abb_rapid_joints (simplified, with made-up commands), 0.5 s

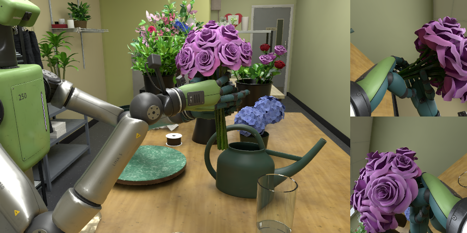R joints 44 20 -16 106 43 -42 94, 654 -84 404, 32 93 15, 94 -33 1, 39, tips 12 25 127, 25 82 128, 2 74 123, -16 134 108, -35 118 92. L joints 58 16 -53 84 135 0 17, 658 -104 364, 0 -94 35, -99 -3 -10, 72, tips 11 -8 124, 22 -95 125, 4 -95 126, -12 -96 122, -26 -89 109. Camera 578 -861 512, -3 96 -26, 100 3 -2
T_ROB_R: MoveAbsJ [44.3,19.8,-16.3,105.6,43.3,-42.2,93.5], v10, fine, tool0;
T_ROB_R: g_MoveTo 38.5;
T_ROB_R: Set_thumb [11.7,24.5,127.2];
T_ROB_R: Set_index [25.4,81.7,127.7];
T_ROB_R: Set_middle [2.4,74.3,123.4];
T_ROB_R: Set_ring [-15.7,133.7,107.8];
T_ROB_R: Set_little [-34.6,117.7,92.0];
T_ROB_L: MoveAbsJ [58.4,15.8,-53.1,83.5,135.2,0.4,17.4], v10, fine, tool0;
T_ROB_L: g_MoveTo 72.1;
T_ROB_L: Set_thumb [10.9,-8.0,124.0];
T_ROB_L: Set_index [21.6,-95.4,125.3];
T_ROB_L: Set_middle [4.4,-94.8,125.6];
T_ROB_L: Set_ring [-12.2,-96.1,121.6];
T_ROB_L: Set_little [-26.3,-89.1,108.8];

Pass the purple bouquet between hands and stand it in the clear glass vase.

T_ROB_R: MoveAbsJ [44.5,19.9,-16.3,105.6,43.4,-42.2,93.5], v10, fine, tool0;
T_ROB_R: g_MoveTo 24.0;
T_ROB_R: Set_thumb [16.3,58.9,117.5];
T_ROB_R: Set_index [23.9,67.9,126.8];
T_ROB_R: Set_middle [4.1,59.7,118.5];
T_ROB_R: Set_ring [-15.6,133.4,108.4];
T_ROB_R: Set_little [-34.9,118.2,91.3];
T_ROB_L: MoveAbsJ [60.7,23.4,-55.9,86.4,135.7,-0.4,19.5], v100, fine, tool0;
T_ROB_L: g_MoveTo 72.3;
T_ROB_L: Set_thumb [11.0,-7.9,124.0];
T_ROB_L: Set_index [21.9,-94.9,125.4];
T_ROB_L: Set_middle [4.4,-95.5,125.5];
T_ROB_L: Set_ring [-12.1,-96.9,121.5];
T_ROB_L: Set_little [-27.2,-94.6,106.8];
